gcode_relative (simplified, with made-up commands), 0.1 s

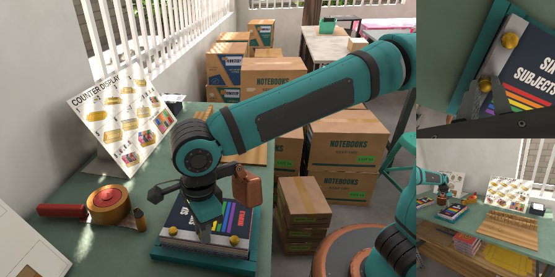R 667 61 888, 0 0 -100, 35 -93 0, 19. Base. Camera 669 472 1369, -5 -86 -51, -99 9 -5

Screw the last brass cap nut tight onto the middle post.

G91 G1 X0.0 Y0.0 Z0.0 A0.0 B0.0 C0.0 S33.6
